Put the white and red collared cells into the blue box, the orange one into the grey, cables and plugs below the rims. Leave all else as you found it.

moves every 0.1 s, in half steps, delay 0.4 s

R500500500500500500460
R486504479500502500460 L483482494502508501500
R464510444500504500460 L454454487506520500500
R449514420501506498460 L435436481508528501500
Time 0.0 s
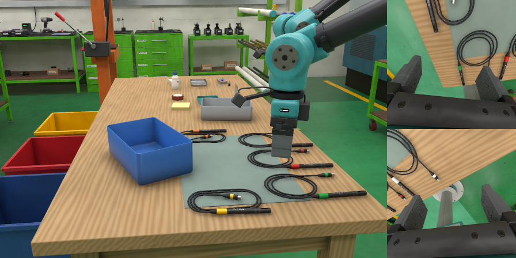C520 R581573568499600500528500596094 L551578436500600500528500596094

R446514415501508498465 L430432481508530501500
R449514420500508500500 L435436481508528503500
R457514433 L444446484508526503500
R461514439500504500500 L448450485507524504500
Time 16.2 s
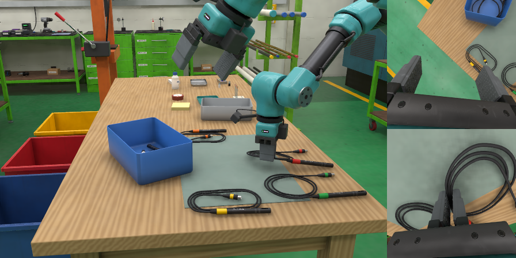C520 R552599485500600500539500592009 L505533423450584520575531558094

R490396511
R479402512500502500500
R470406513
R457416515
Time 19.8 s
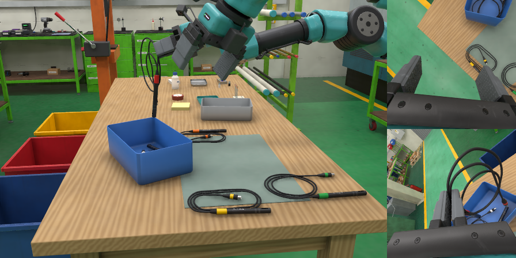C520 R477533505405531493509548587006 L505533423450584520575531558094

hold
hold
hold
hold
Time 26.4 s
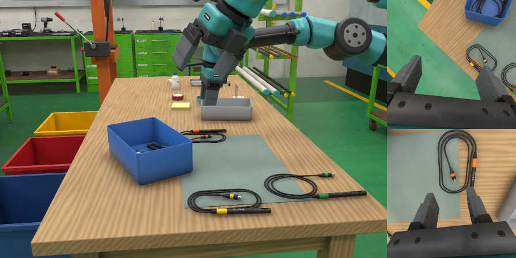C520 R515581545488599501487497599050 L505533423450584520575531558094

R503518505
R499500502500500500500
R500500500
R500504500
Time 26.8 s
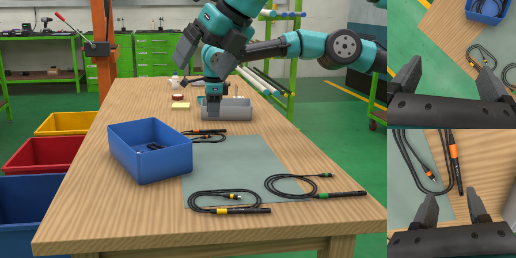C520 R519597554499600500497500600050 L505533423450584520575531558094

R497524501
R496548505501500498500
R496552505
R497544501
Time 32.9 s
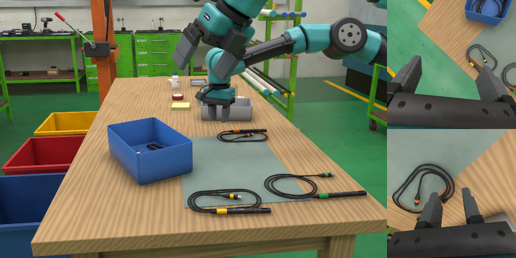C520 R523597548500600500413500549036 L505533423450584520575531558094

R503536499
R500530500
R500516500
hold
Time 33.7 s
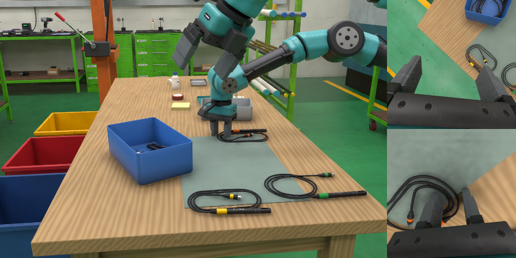C520 R525611548500600500413500549036 L505533423450584520575531558094

hold
hold
hold
hold
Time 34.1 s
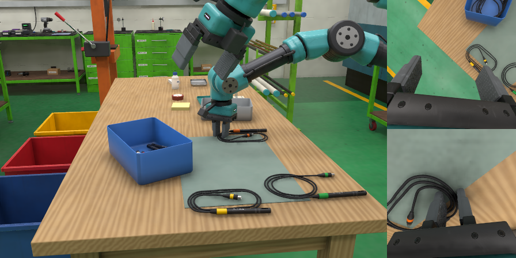C520 R525611548499600500413499549014 L505533423450584520575531558094

hold
hold
hold
R504464499501502498500
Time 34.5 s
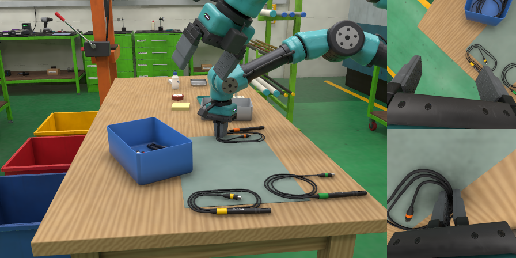C520 R525611548499600500413499549009 L505533423450584520575531558094

R506420502501504498500
R503394505500508500500
R504398508500512500500
R508400509500514500500
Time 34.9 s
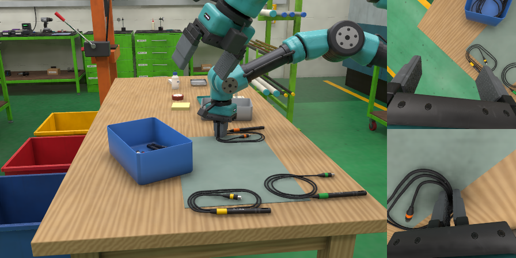C520 R525611548500600500413500549009 L505533423450584520575531558094

R509400511500516500500
R507400517500520500500
R507402523501522498500
R508404534501524498500
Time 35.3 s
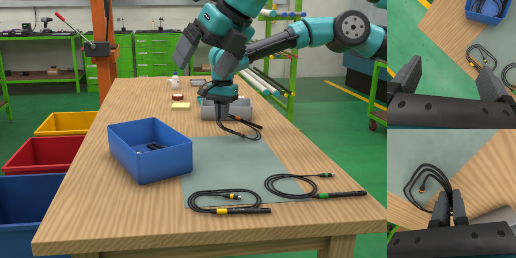C520 R526589549499600500417499555009 L505533423450584520575531558094

R505414542500524500500
R505426556500524506500
R501442566502526513500
R500456578503526518500
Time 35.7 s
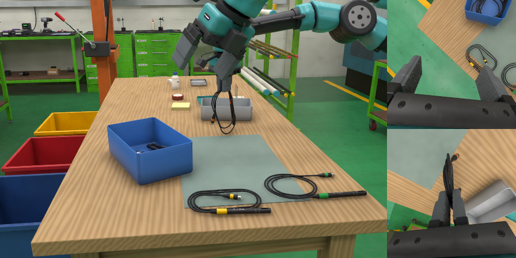C520 R528567553500600500426500568009 L505533423450584520575531558094

R497472585503524518500
R495484593504524518500
R493492590504522518500
R495494587504520518500
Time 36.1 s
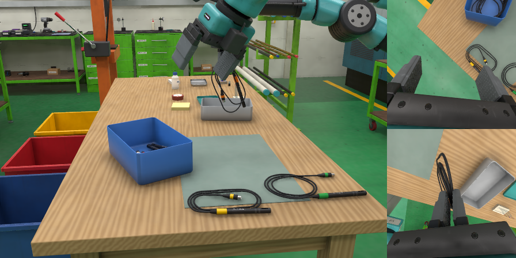C520 R529553565495600501439496579008 L505533423450584520575531558094

R494496576503518516500
R496496564504514514500
R494498549505510510500
R497496535504508508500
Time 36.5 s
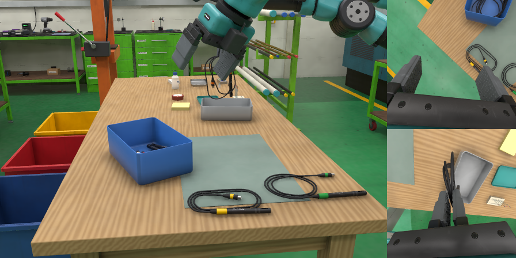C520 R529549587481598506457486589008 L505533423450584520575531558094

R498502518501504504500
R499498510
hold
R500500500502502501500
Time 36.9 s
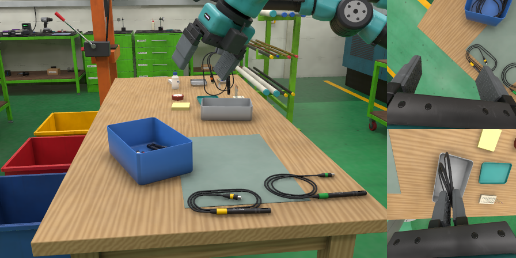C520 R528548599473596510467481592008 L505533423450584520575531558094

hold
hold
hold
hold
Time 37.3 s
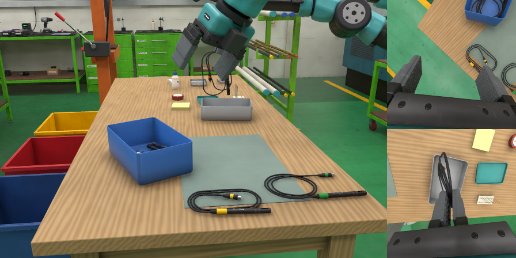C520 R527548601471595511469480593008 L505533423450584520575531558094

hold
hold
hold
hold
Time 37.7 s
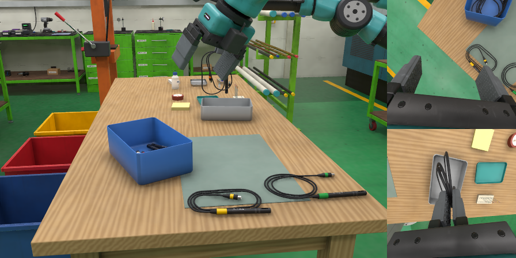C520 R528548601471595512470480593008 L505533423450584520575531558094

hold
hold
hold
hold
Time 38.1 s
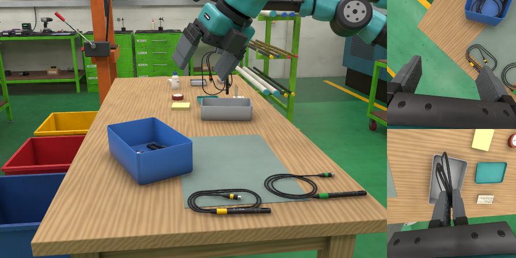C520 R528548601471595512470480593008 L505533423450584520575531558094

hold
hold
hold
hold
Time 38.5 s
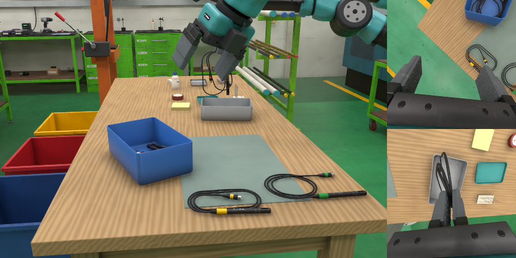C520 R528548601471595512470480593008 L505533423450584520575531558094

hold
hold
R518520491489528490500
R537542485478556478500
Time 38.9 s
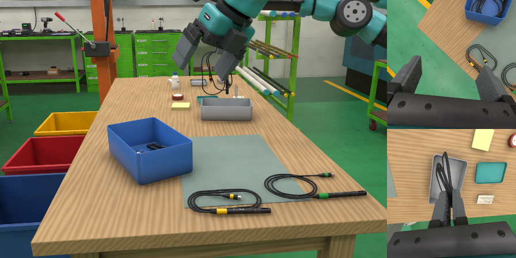C520 R528548601471595512470480593008 L505533423450584520575531558094

R544550483476568471500
R544550483478568472500
R541558484486566479500
R535568490494556485500
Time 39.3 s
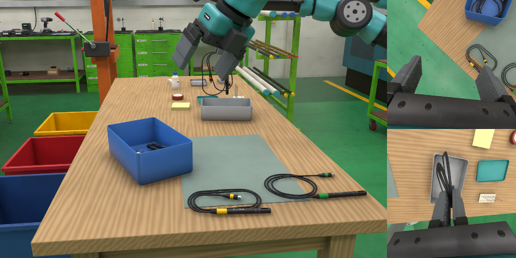C520 R529550600475596510477484596008 L505533423450584520575531558094

R510568508500522494500
R486568523504486501500
R468560534508458507500
R458546537511442512500
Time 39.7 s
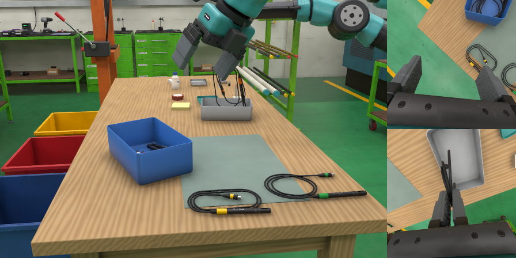C520 R539564596498600502531499595008 L505533423450584520575531558094

R455544536516434514500
R458542532520430515500
R464544526521430513500
R468544521522432511500
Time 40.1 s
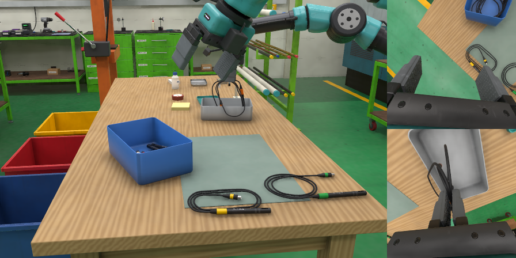C520 R535577602496600505516496599008 L505533423450584520575531558094

R474544515520434504500
R480546508519432500500
R486548504518432496500
R491546501517434493500
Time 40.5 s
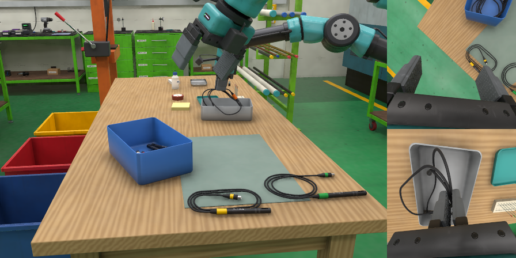C520 R527587608481597514467481592008 L505533423450584520575531558094

R492550499515432492500
R492544497515438494500
R494528498509464497500
R498508499503488499500
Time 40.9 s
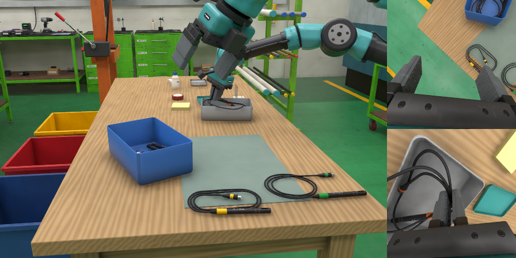C520 R523597610475596516426471561007 L505533423450584520575531558094

hold
hold
R502500501501498498517
hold
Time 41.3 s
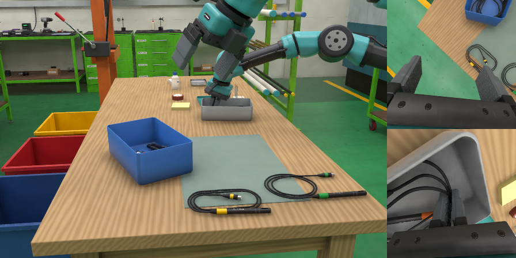C520 R522605610473595515409470529007 L505533423450584520575531558094

R500500500500500500500
hold
R500494500
R503462499502500501500
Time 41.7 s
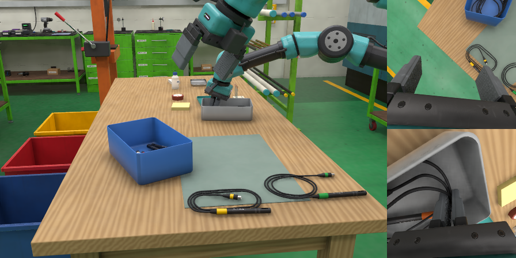C520 R522605610474595515409471528013 L505533423450584520575531558094

R505426497501500503500
R509410497499504502500
R514416496496508499540
R525420494491516495540
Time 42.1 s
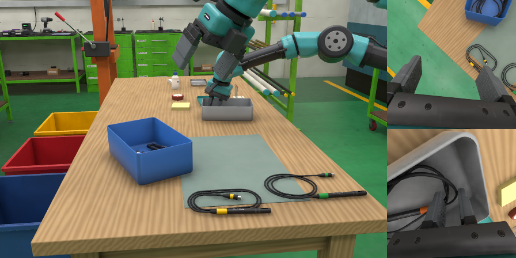C520 R522604610474595515409471528024 L505533423450584520575531558094

R538422494487528489540
R549432491485538482540
R561442488482548479540
R568452487482554479540
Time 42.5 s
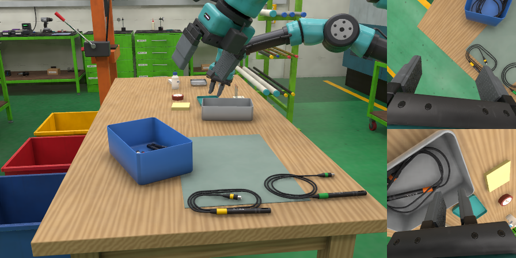C520 R525585609474596515410471533030 L505533423450584520575531558094

R573458488483558482533
R573466488489560490500
R578468488494562494500
R578468486495562496500
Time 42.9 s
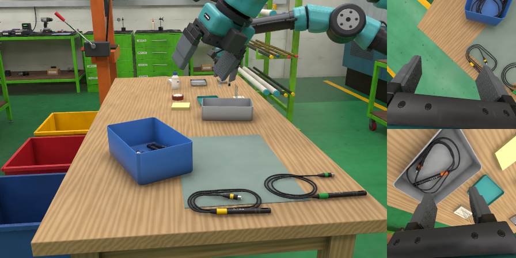C520 R536571607490599508423487563066 L505533423450584520575531558094

R573472488496560499500
R575470489496562499500
R569474489497558497500
R544482494499536497500
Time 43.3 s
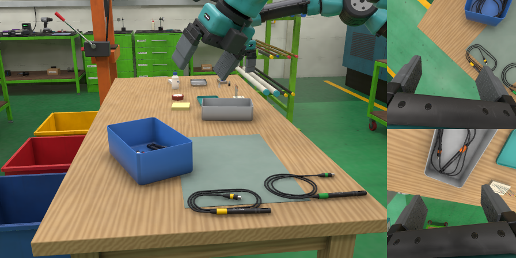C520 R553563604498600502458497591094 L505533423450584520575531558094

R516494497
hold
hold
hold
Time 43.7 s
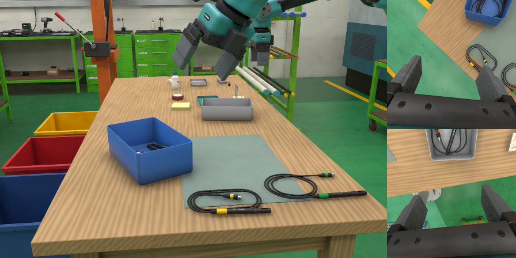C520 R568557601500600500501500600094 L505533423450584520575531558094

hold
hold
hold
hold
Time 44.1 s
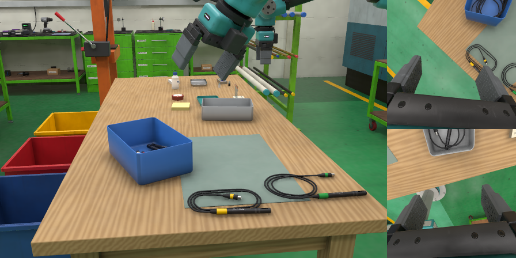C520 R569557601500600500502500600094 L505533423450584520575531558094

hold
hold
hold
hold
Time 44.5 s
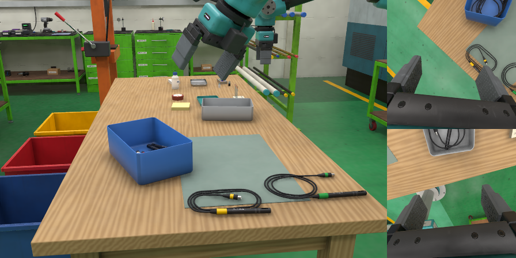C520 R569557601500600500502500600094 L505533423450584520575531558094

hold
hold
hold
hold
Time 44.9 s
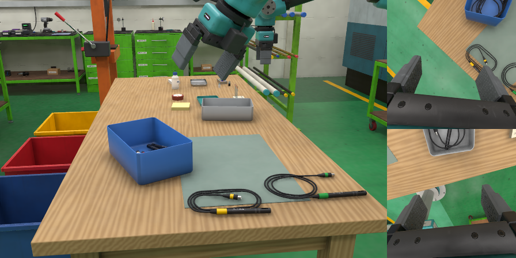C520 R569557601500600500502500600094 L505533423450584520575531558094

done
